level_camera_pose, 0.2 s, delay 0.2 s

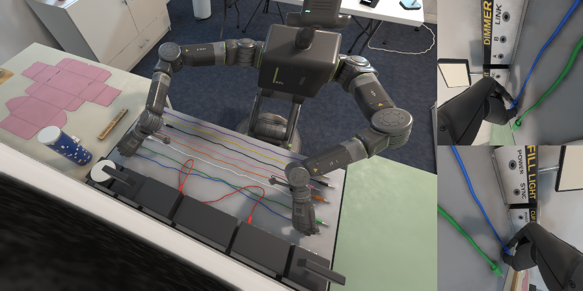R -436 775 418, -61 75 28, -42 0 -91, 3, tips 15 33 124, 16 58 126, 7 43 74, -10 40 66, -21 39 59. L 302 775 91, 61 74 -28, 42 0 91, 1, tips 15 -35 124, 16 -59 125, 7 -43 72, -10 -40 64, -21 -40 58. Base. Camera 789, -3 87 49, 100 3 0
R391694355439575528458500409003t500500500i500500500m500500500r500500500l500500500 L576694273561574472542500591001t500500500i500500500m500500500r500500500l500500500 B500500500

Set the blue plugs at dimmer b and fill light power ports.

R393692354440575528458500409000t501514495i502486495m500500495r500500495l501501496 L574692274561574472542500591000t502485495i502513495m500500496r500500496l500499496
